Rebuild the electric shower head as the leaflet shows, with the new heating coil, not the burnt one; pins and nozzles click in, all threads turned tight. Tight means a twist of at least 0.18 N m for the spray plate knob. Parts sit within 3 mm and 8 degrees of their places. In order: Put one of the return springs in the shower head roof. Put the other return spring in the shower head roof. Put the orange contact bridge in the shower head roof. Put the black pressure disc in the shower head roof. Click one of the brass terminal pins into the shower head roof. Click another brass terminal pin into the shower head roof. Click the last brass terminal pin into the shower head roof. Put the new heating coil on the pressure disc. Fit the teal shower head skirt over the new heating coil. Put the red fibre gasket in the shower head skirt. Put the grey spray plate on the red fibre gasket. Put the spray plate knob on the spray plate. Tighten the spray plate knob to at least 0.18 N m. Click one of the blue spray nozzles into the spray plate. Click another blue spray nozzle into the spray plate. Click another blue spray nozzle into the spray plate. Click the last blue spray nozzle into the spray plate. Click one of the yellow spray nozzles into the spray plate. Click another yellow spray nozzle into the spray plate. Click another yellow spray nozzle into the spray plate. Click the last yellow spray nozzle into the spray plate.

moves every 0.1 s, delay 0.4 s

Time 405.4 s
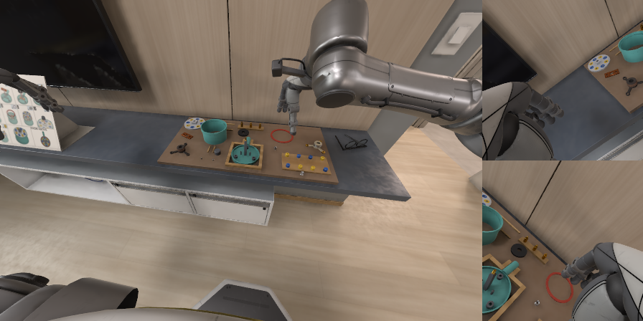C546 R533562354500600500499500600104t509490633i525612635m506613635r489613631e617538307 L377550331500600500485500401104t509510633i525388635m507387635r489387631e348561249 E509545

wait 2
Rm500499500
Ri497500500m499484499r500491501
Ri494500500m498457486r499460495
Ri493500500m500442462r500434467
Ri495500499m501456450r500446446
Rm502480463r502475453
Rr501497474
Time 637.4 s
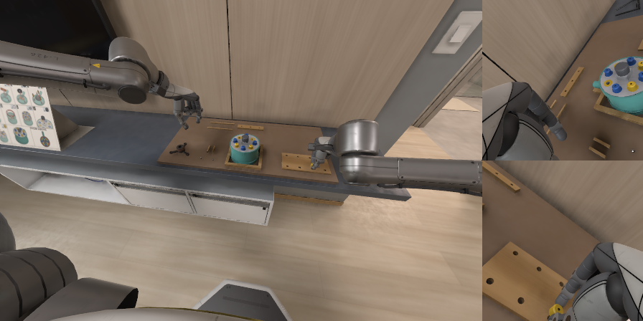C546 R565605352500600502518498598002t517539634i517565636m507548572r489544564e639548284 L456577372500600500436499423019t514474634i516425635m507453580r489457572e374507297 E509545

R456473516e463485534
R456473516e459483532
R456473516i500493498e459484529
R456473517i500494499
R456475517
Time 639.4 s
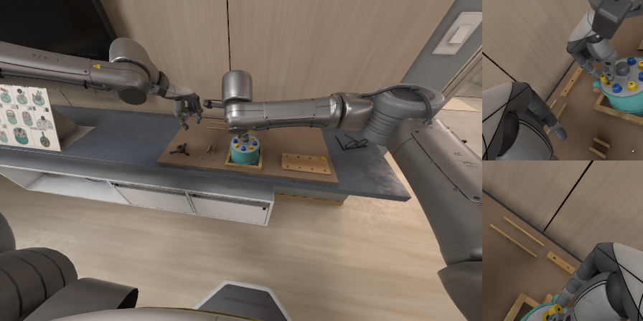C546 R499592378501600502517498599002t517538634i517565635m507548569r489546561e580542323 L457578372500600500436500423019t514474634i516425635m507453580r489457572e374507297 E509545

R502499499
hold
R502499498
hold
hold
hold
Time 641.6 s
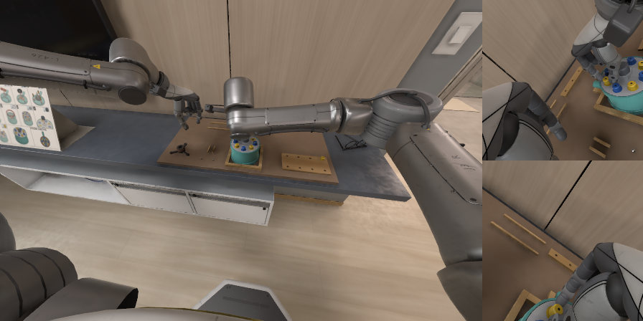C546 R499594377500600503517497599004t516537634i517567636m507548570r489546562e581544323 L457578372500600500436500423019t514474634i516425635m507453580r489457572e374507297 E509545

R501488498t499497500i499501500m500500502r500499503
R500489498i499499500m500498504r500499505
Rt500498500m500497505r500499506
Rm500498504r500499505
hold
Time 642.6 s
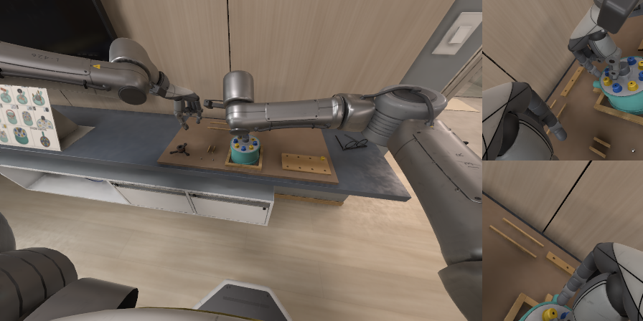C546 R499591377500600503517497599007t516533634i516568636m507545577r489543570e581542323 L457578372500600500436499423019t514474634i516425635m507453580r489457572e374507297 E509545

R501500499500500500500t501504500i500495500
R501502498t501504500i501494500e500500500
R501507499t501504500i501495500e500501500
R501511499
R501514499t501505499i501493498m500500499r500500499
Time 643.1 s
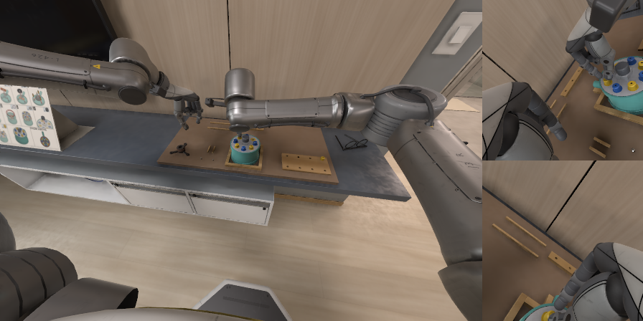C546 R499591378500600500514500599000t517541634i517560636m506547580r489543571e581543323 L457578372500600500436499423019t514474634i516425635m507453580r489457572e374507297 E509545

R501518499t501510497i502488496m500500497r500500497
R501518500t501514495i502485494m500500496
Rt501514495i502486495r500500497
Rt501513496m500500497r500500497
Rt501513496m500500497r500500497
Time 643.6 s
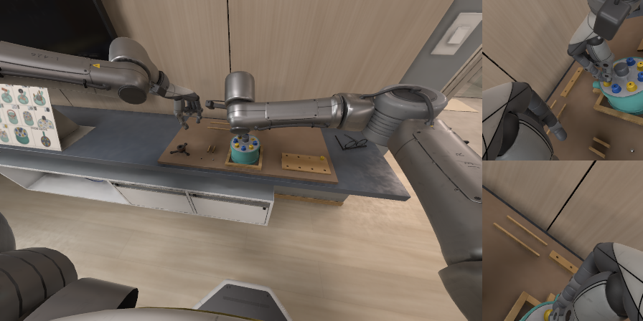C546 R499592379500600501514499599000t517543635i518556636m506547580r489543571e581542324 L457577372500600500436500423019t514474634i516425635m507453580r489457572e374507298 E509545

R502516500t501513496 L499499501
R502505500t500506497i501495498m501500500r500501500 L490497502500498500500
R502493499t499494499i499508500m500500504r500500504 L480495504500496500500
R505479498t498486500i498521502m500500506r500500506 L472494504500494500500
R512468495t498487500i498518500m500500505 L470493502500493500500
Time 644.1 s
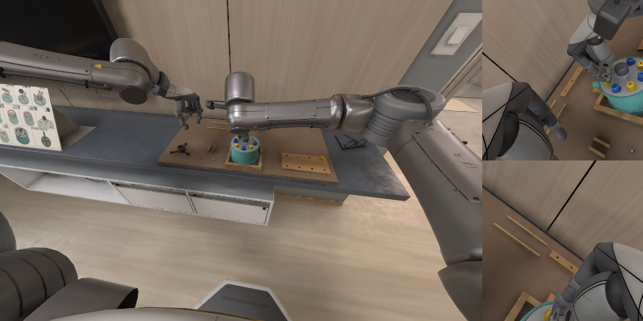C545 R499592379499600501514499599000t517543634i518554635m506547574r489544566e581543324 L457577373500600500436500423019t514474634i516425635m507453580r489457572e374508298 E509545

R530475491501503500500e523487493 L476498500501495500500
R547491489500507500500e535494489 L485504500501497501500
R556504490500509500500e543501485 L495506500500499501500
R557509490500510500500e540505484
R556510489500511499500e538506483
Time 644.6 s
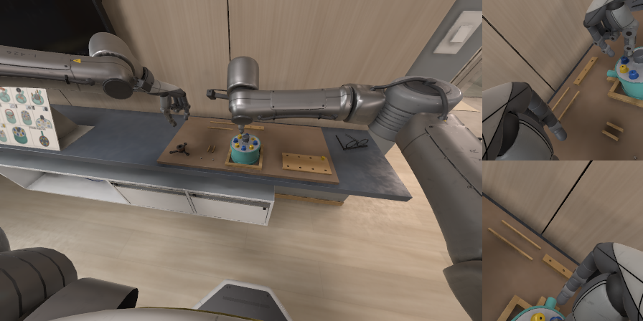C546 R505583377500600500515500599013t515530634i516572636m507547580r489544571e586538321 L444576374501600500443500418019t514474634i516425635m507453580r489457572e369510290 E509545

R556511488500512499500e538507481 L500498499
R556512488500512500500e536506479
R556513488500513500500
R555513489500513499500
R555512489500513499500
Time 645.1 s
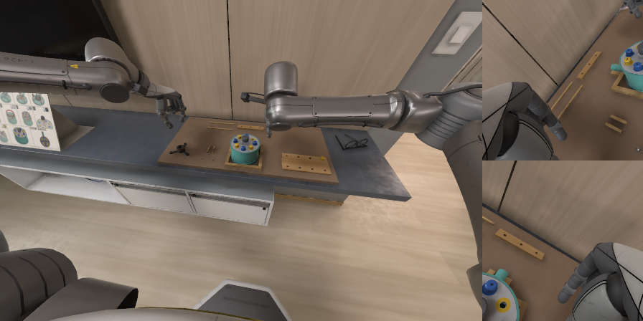C546 R529587372500600501531499595015t515529634i516573636m507547580r489544571e603539314 L442578374500600500444500417019t514474634i516425635m507453580r489457572e368510289 E509545

R555513489500512499500
R555513488500511500500e530505472
R553514489500510500500e527502472
R549513490500508499500
R537515492500506499500
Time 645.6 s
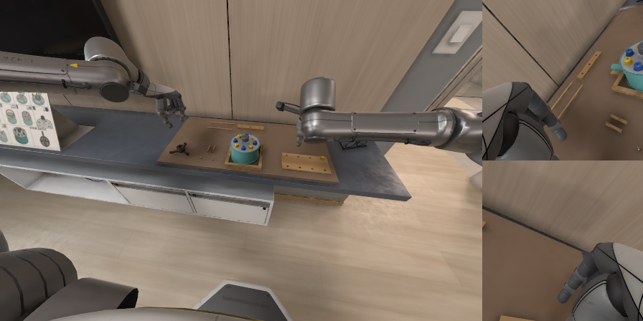C546 R561594367501600502553498585015t515529634i516573636m507547580r489544571e625543300 L442577374500600500444500417019t514474634i516425635m507453580r489457572e368510289 E509545

R525513494500504500500
R512509497
hold
hold
hold
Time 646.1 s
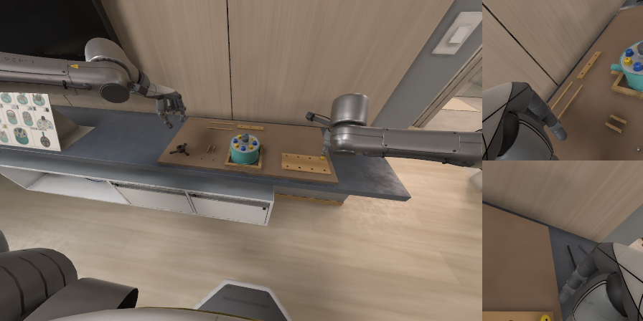C546 R581601363501600502563498578015t515529634i516573636m507547580r489544571e636544289 L442578374500600500444500417019t514474634i516425635m507453580r489457572e368510289 E509545

hold
hold
hold
R499499499
hold
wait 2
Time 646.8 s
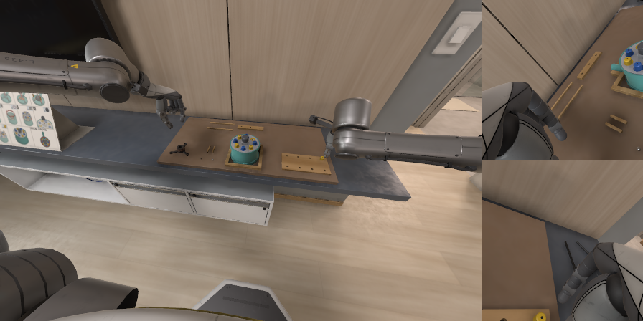C546 R583602363501600502564498577015t515529634i516573636m507547580r489544571e637545287 L442578374500600500444500417019t514474634i516425635m507453580r489457572e368510289 E509545

R498510501
R495519502
R496520502
R498515500
R500508499
hold
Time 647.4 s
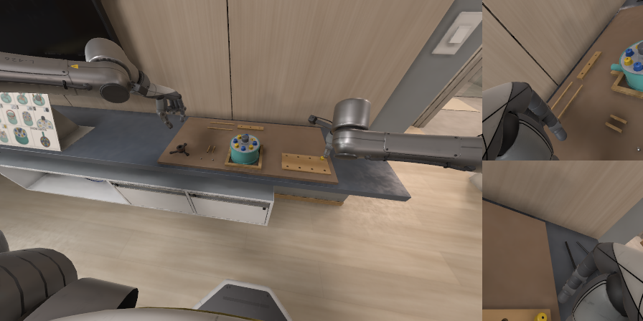C546 R582605363501600502564498577015t515529634i516573636m507547580r489544571e636548288 L442578374500600500444500417019t514474634i516425635m507453580r489457572e368510290 E509545

hold
Rt500499501
Rt500501501i500498500
Rt501504500i500494500
Rt501506500
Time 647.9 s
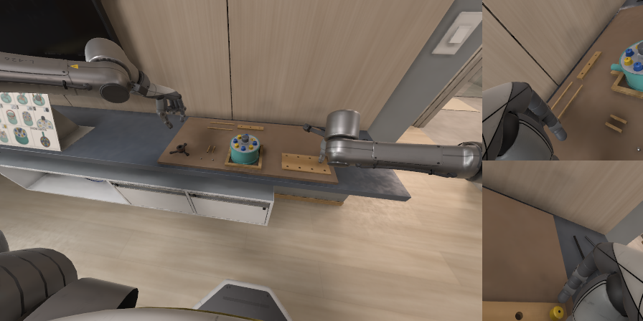C546 R581610364501600502564498577015t515529634i516573636m507547580r489544571e636551289 L442578374500600500444500417019t514474634i516425635m507453580r489457572e368510289 E509545

Ri500494500
Rt501505500i501494500
Rt501505500i501494500
Rt501506500i501494500
Rt501506500i500499500
Rt501505498i501495498
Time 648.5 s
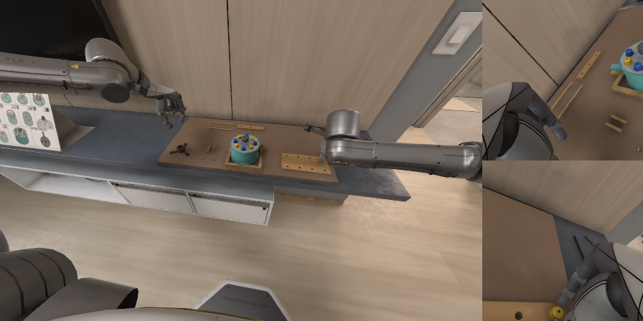C546 R581610364501600502564498577007t516533635i517565636m507547580r489544571e636551289 L442578374500600500444500417019t514474634i516425635m507453580r489457572e368510290 E509545

Rt501509497i502490496m500500498r500500498
Rt501513496i502485495m500500496r500500497
Rt501514496i502487496r500500497
Rt501514496m500500497r500500497
R501498499t501513496m500500497r500500497
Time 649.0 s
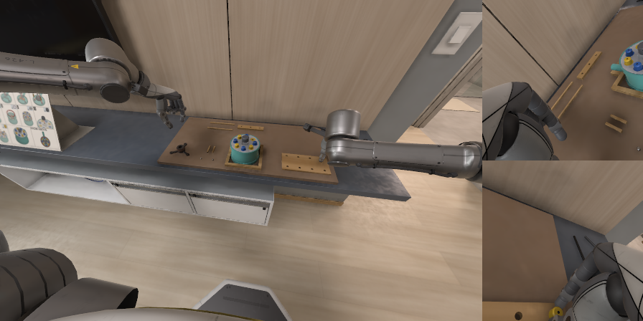C546 R581610364501600502564498577003t516535635i518562636m507547580r489544571e636551289 L442578374500600500444500417019t514474634i516425635m507453580r489457572e368510290 E509545

R501495499500500499500t501513496m500500497r500500497
R500492499t501513496m500500497r500500497
R497490499500501500500t501513496i501487495m500500497r500501497
R487487501500504500500t501512496m500500497r500501497e489494513
R474485504500507500500e479494525
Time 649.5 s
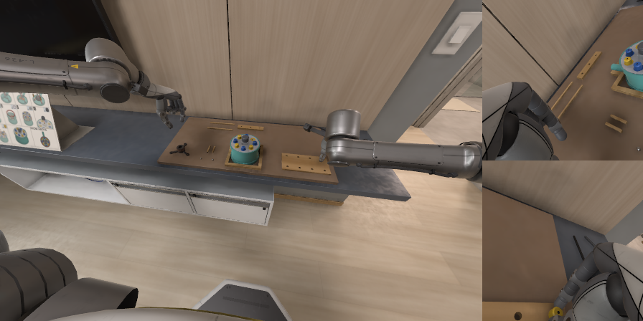C546 R581610364501600502564498577002t516536634i518562636m507547574r489544566e636551289 L442578374500600500444500417019t514474634i516425635m507453580r489457572e368510289 E509545

R462485506500513500500t501513496m500501497r500501498e467494536
R455486507500517500500t501513496e456486542
R454487507500519500500t501513496r500501499e450473541
R458488506500519500500t501513496m500501499e450468535
R462490505500519500500t501513496e450470529
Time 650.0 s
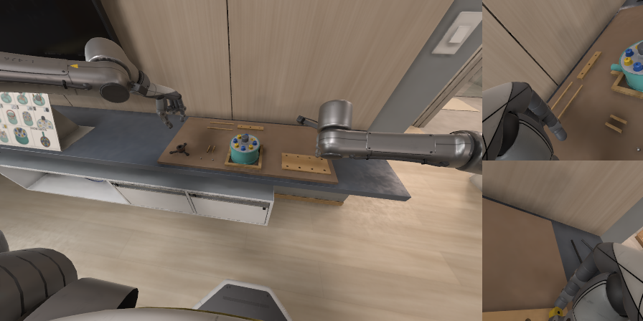C546 R572603365501600501572498570002t516536634i517562636m507547570r489545562e628547297 L442577374500600500444500417019t514474634i516425635m507453580r489457572e368510289 E509545

R463489505500519500500t501513496e448469525
R464489505500519500500t501513496e446469521
R464489505500519500500t501513496e445471517
R464490505500518500500t501513496e443473514
R463490506500518500500t501513496e440476511
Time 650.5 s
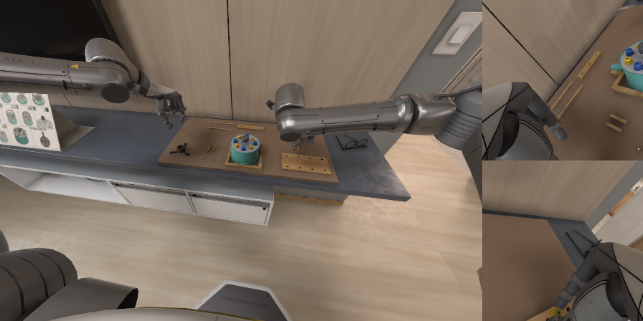C546 R553599368502600501589498545003t516536634i517562636m507549568r489546561e608536312 L442578374500600500444500417019t514474634i516425635m507453580r489457572e368510289 E509545

R462490506500519500500t501513496e437478507
R460490506500519500500t501512496e434481503
R457489506500518500500t501512496e430484499
R457490506500516500500t500512496e430490495
R466496505500512501500t500512496e442498495
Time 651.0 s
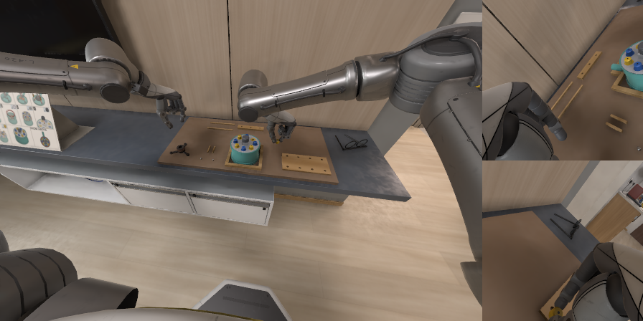C546 R532594372502600500600498509003t516536634i517562636m507549568r489546561e574518320 L442578374500600500444500417019t514474634i516425635m507453580r489457572e368510289 E509545

R477501503501508501500t500512497e463507498
R490503501t500512497e482508500
Rt500513497
Rt500513496
Rt500513496
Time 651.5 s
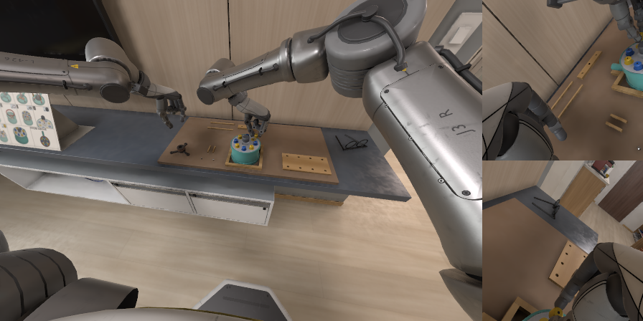C546 R514591375502600499599498485003t516536634i517562636m507549568r489546561e548513318 L442578374500600500444500417019t514474634i516425635m507453580r489457572e369510289 E509545

Rt500513496
R501499499t500513496
R502499499t500513496
Rt500513496
Rt500513496
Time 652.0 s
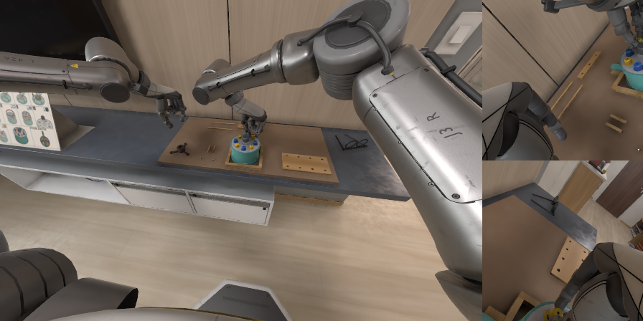C546 R512592375502600500599498483003t516536634i517561636m507549568r489546561e543514318 L442578374500600500444500417019t514474634i516425635m507453580r489457572e368510289 E509545

Rt500513496
Rt500513496
Rt500513496
R502500498t500513496
R503502498t500513496
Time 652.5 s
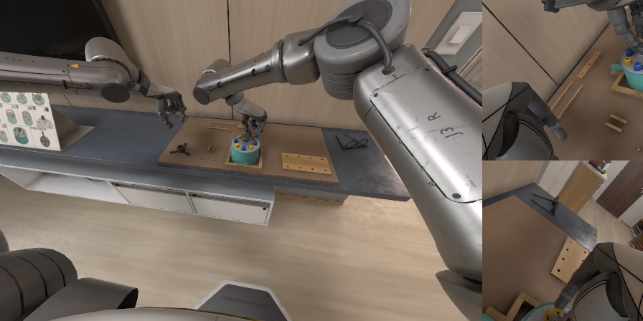C546 R512591375502600500599498483003t516536634i517561636m507549568r489546561e543514318 L442578374500600500444500417019t514474634i516425635m507453580r489457572e368510289 E509545

R503504498t500513496
R502505499t500513496
R501504499t500513496
Rt500513496
Rt500513496
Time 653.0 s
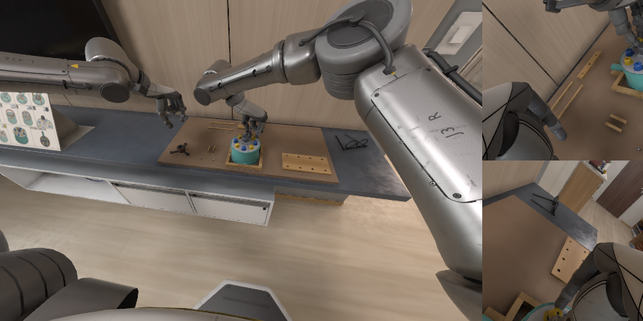C546 R513592375502600500599498483003t516536634i517561636m507549568r489546561e544514318 L442578374500600500444500417019t514474634i516425635m507453580r489457572e368510289 E509545

Rt500513496
Rt500513496
Rt500513496
Rt500510498i502490497
Rt500503499i501497499
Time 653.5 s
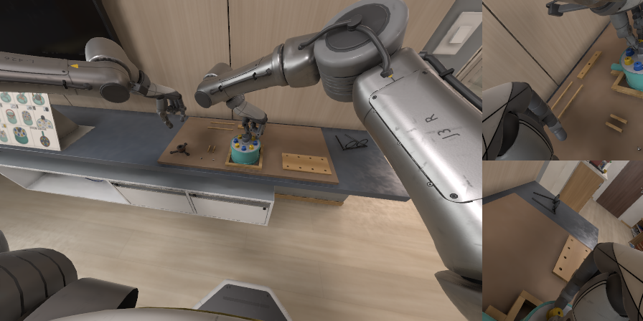C546 R513594375502600500599498483003t516535634i517561636m507549568r489546561e544515318 L442578374500600500444500417019t514474634i516425635m507453580r489457572e368510289 E509545

Rt500499500i500501500
hold
Ri499501500
Rt500499500
R500498498t500497500i500503500
R500493498t499496500i499504500
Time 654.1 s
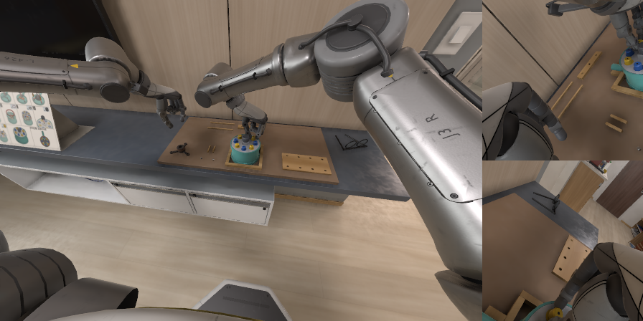C546 R513594375502600500599498483005t516534635i518562636m507549568r489546561e544515318 L442578374500600500444500417019t514474634i516425635m507453580r489457572e368510289 E509545

R501488498t500498500i500504500m500499502r500499502
R501490499t500501500i499503500m500501504r500498505
Rm500500505r500498507
Rm500497506r500499506
Rt500501500m499498507r500500505
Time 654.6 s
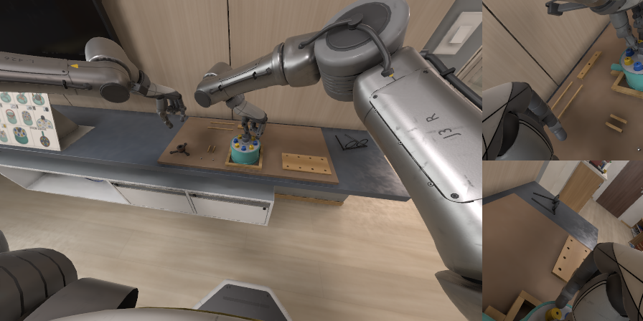C546 R513592375502600500599498483011t515530635i517566636m507549568r489546561e544514318 L442578374500600500444500417019t514474634i516425635m507453580r489457572e368510289 E509545

Rt501503500i501497500m499499507r500500504
R501499498500499501500t501506500i501494500
R501500498500497502500t501506500i501493500
Rt501506500i500493500
R502500499t501505500i501493500
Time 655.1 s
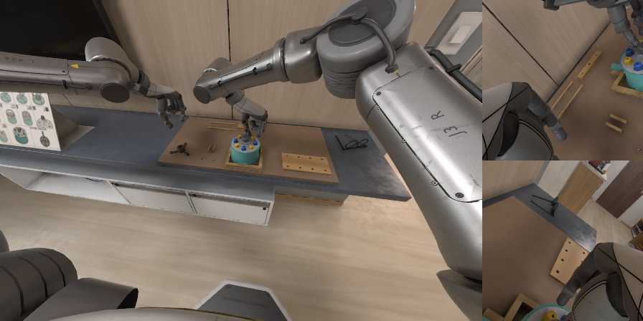C546 R513591375502600500599498483009t515532635i516568636m507546576r489544569e544513318 L442578374500600500444500417019t514474634i516425635m507453580r489457572e368510289 E509545

R501501499t501505500i501494500
R501502499t501505500i501495499
R501506499t500502499
R501511499t501505498i501493498m500500499r500500499
R501515498t501510496i502488496m500500497r500500497
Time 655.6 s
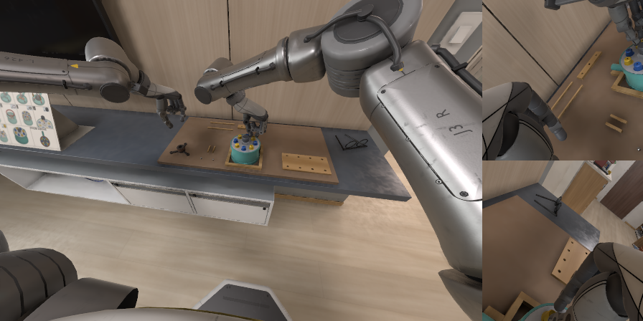C546 R513591375500600500599500486000t517541635i518558636m506547580r489544572e546513318 L442578374500600500444500417019t514474634i516425635m507453580r489457572e368510289 E509545

R501518499t501513496i502486495m500500496
R501518499t501513496r500500497
R501518499t501513496m500500497r500500497
Rt501513497i502489496m500500497r500500497
Rt501512497m501500497r500500497
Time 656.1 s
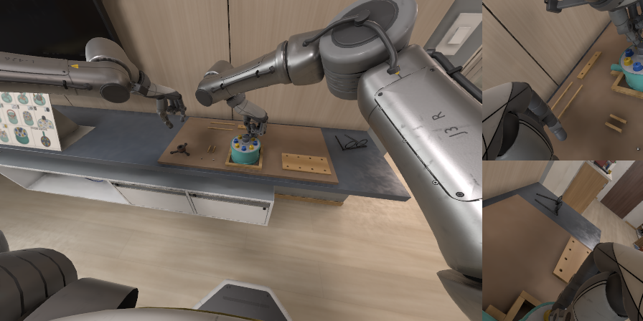C546 R513593376500600501599500486000t517543634i518555635m506547579r489544570e546514319 L442577374500600500444500417019t514474634i516425635m507453580r489457572e368510290 E509545

R501516499t501512496m501500497
R502506499t500505498i501496498m501500500r499500500
R503494498499499500500t499493499i499509500m500500505r500500504e498492497
R507483493499494500500t498486500i498519501m499500507r500500506e502475491
R513474486500487499500t498486500i498519500m499500506r500500505e512463486
